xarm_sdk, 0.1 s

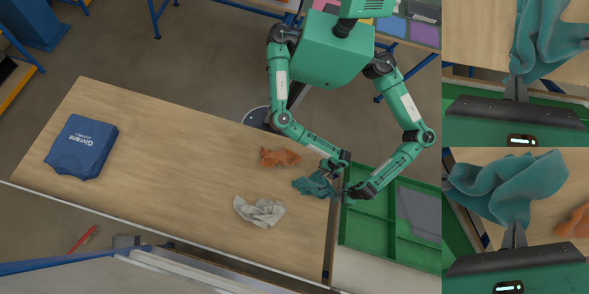R 515 238 888, 10 0 -100, -9 -100 -1, 4. L 628 335 886, 1 -14 -99, -100 -1 -1, 4. Base. Camera 1046 -322 2123, -38 -4 -93, -28 96 8
right.set_servo_cartesian([515.1, 237.8, 887.5, -179.4, -5.5, -5.1])
right.set_gripper_position(30)
left.set_servo_cartesian([628.0, 335.0, 886.2, -179.6, -8.3, -89.5])
left.set_gripper_position(27)
base.move(0.0, 0.0, 0.0)

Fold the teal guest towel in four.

right.set_servo_cartesian([515.1, 237.7, 908.1, -179.5, -5.5, -5.1])
right.set_gripper_position(41)
left.set_servo_cartesian([627.8, 334.9, 907.5, -179.5, -8.3, -89.5])
left.set_gripper_position(0)
